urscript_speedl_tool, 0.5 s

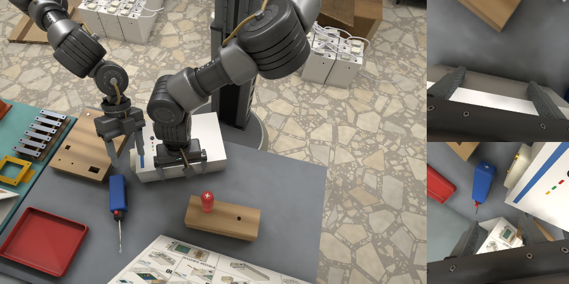R -223 653 340, 7 83 -55, 69 36 63, 66. L -85 734 332, 2 99 -11, -98 0 -18, 109. Base. Camera 794, 0 86 51, 100 0 0

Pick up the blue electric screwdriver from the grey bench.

speedl(in_tool([0.021, -0.099, 0.107, -0.12, 0.14, 1.03]), a=5) # right
rq_move(103) # right
speedl(in_tool([0.000, 0.000, 0.000, 0.00, 0.00, 0.00]), a=5) # left
rq_move(2) # left
set_base([0.000, 0.000, 0.000])
